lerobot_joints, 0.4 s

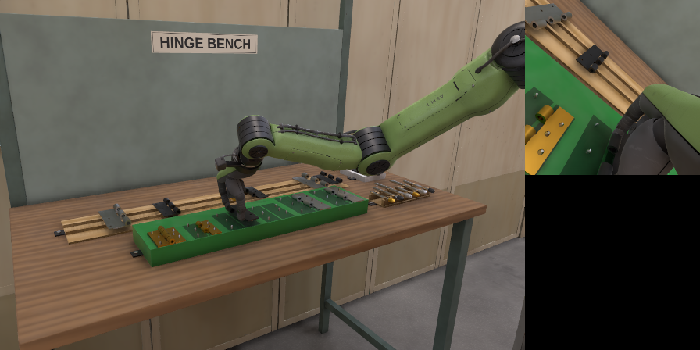R joints 25 43 76 -103 72, 463 -572 66, -12 0 -99, -6 -100 1, 33, tips 14 14 124, 13 79 125, 6 45 63, -10 43 55. Torso joints 742. Base. Camera 934 204 431, -55 -78 -29, -82 58 2
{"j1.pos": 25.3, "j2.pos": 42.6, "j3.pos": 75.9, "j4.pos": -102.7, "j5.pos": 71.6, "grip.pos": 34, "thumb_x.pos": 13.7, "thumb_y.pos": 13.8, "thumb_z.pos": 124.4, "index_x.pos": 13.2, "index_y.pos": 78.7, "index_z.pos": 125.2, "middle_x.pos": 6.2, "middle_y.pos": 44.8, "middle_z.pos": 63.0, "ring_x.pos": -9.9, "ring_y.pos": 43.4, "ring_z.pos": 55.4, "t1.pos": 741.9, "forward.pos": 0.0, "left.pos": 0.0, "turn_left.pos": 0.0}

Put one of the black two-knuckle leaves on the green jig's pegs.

{"j1.pos": 24.8, "j2.pos": 42.6, "j3.pos": 75.9, "j4.pos": -102.5, "j5.pos": 71.8, "grip.pos": 18, "thumb_x.pos": 16.1, "thumb_y.pos": 50.8, "thumb_z.pos": 114.4, "index_x.pos": 18.9, "index_y.pos": 43.4, "index_z.pos": 114.7, "middle_x.pos": 6.2, "middle_y.pos": 44.8, "middle_z.pos": 62.9, "ring_x.pos": -9.9, "ring_y.pos": 43.5, "ring_z.pos": 55.3, "t1.pos": 742.0, "forward.pos": 0.0, "left.pos": 0.0, "turn_left.pos": 0.0}
